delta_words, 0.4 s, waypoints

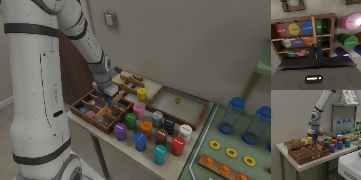R -148 548 580, 2 100 3, 81 0 -58, 5. Base. Camera 627, -3 63 78, 100 5 0

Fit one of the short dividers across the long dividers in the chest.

R down 7 tipaway 0 close 5 B500500500
